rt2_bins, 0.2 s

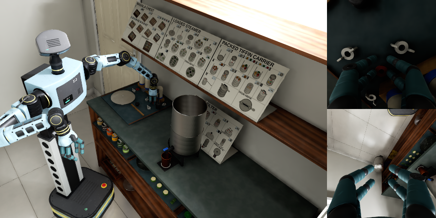R 383 -308 358, 29 0 -96, 0 100 0, 30, tips 18 -23 131, 19 23 131, -19 23 131, -19 -24 131. L 327 640 27, -3 -2 -100, -48 88 0, 19, tips 18 18 131, 19 -17 131, -19 -19 131, -19 20 131. Base. Camera 1072 -913 1317, -30 73 -62, 91 41 5

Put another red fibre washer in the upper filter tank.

0 128 128 128 128 128 128 186 128 128 128 128 128 128 128 128 128 128 128 128 128 128 128 128 128 128 233 128 126 128 128 131 128 128 129 128 128 127 128 128 128 128
